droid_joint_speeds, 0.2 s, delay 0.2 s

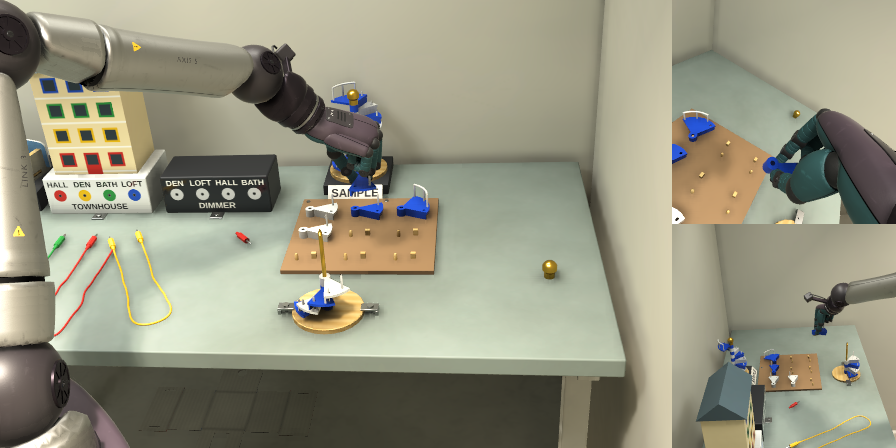R joints -54 34 -44 88 -11 34 73, 641 154 973, 21 13 -97, 76 -64 7, 0, tips 15 35 124, 16 55 125, 7 45 63, -10 43 56, -22 42 51. Torso joints 588. Base. Camera -50 -759 1549, 50 71 -50, 79 -61 -8

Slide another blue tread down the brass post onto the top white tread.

[1.21, -0.53, 1.17, 0.45, 0.72, -0.34, -1.83, 1.00, 0.000, 0.000, 0.000, 0.000, 0.000, 0.000, 0.000, 0.000, 0.000, 0.000, 0.000, 0.000, 0.000, 0.000, 0.000, 0.000, 0.000, 0.000, 0.00]
